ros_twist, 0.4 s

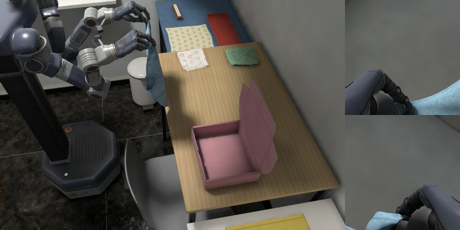R 534 -289 1278, 88 13 -46, 46 -1 89, 0, tips 15 38 125, 24 50 125, 7 51 127, -10 43 56, -22 42 51. L 537 -68 1237, 84 -14 -52, -53 1 -85, 0, tips 13 -47 122, 22 -41 122, 6 -53 127, -10 -43 56, -22 -42 51. Base. Camera 462 -1222 1996, 10 62 -78, 99 -17 -1

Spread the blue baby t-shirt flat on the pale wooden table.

right_twist: {linear: {x: 0.000, y: 0.000, z: 0.000}, angular: {x: 0.00, y: 0.00, z: 0.00}}
right_gripper: {position: 0.001}
right_thumb: {thumb_x: 0.000, thumb_y: 0.000, thumb_z: 0.000}
right_index: {index_x: 0.000, index_y: 0.000, index_z: 0.000}
right_middle: {middle_x: 0.000, middle_y: 0.000, middle_z: 0.000}
right_ring: {ring_x: 0.000, ring_y: 0.000, ring_z: 0.000}
right_little: {little_x: 0.000, little_y: 0.000, little_z: 0.000}
left_twist: {linear: {x: 0.000, y: 0.000, z: 0.000}, angular: {x: 0.00, y: 0.00, z: 0.00}}
left_gripper: {position: 0.000}
left_thumb: {thumb_x: 0.000, thumb_y: 0.000, thumb_z: 0.000}
left_index: {index_x: 0.000, index_y: 0.000, index_z: 0.000}
left_middle: {middle_x: 0.000, middle_y: 0.000, middle_z: 0.000}
left_ring: {ring_x: 0.000, ring_y: 0.000, ring_z: 0.000}
left_little: {little_x: 0.000, little_y: 0.000, little_z: 0.000}
cmd_vel: {linear: {x: -0.059, y: 0.000}, angular: {z: -0.001}}
